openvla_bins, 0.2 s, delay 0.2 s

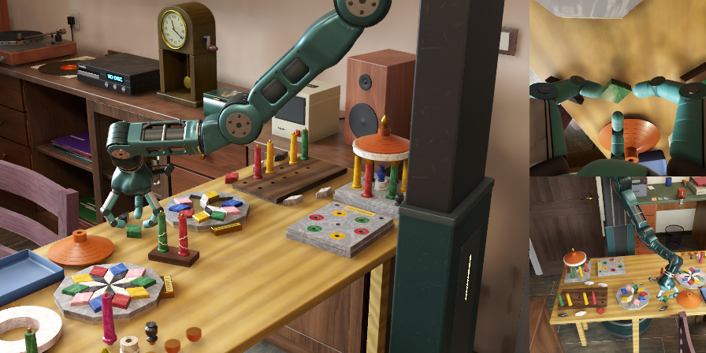R -299 112 1751, 0 93 37, 0 37 -93, 47, tips 0 -32 136, 27 16 136, -28 16 136. Base. Camera 1615, 0 -93 -37

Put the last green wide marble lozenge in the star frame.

128 132 130 127 129 128 81 128 128 128 128 128 128 128 128 128 128 128 128
